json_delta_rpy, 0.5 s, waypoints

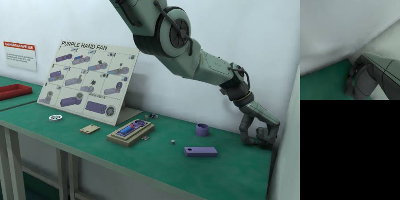R 718 -257 -1, -12 -7 -99, 50 -86 0, 2, tips 22 40 128, 25 70 130, 8 52 84, -13 48 74. Camera -90 -336 368, 80 51 -30, 55 -83 5

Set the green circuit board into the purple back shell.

{"arm": {"position": {"x": -18.5, "y": 18.4, "z": 23.4}, "rotation": {"roll": 0.0, "pitch": 0.0, "yaw": -6.2}, "grip": 0.00, "thumb": {"thumb_x": 0.2, "thumb_y": 6.1, "thumb_z": -1.9}, "index": {"index_x": 1.0, "index_y": -6.1, "index_z": -1.9}, "middle": {"middle_x": 0.0, "middle_y": 0.9, "middle_z": -5.6}, "ring": {"ring_x": 0.0, "ring_y": 1.9, "ring_z": -4.7}}}
